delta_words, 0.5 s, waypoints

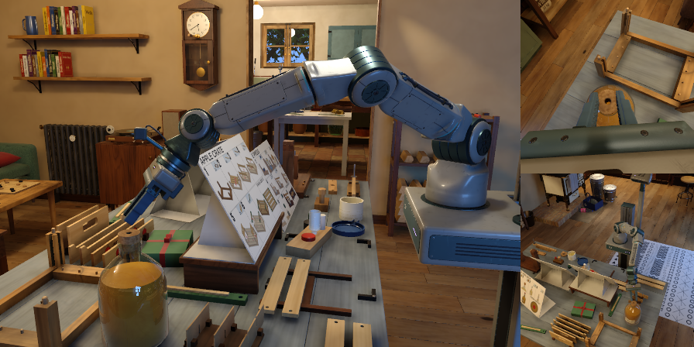R -260 287 829, -62 76 -20, -31 0 95, 26. Camera 563, 0 23 97, 100 0 0

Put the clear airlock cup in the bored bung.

R right 74 up 28 away 59 cw 10 tipright 1
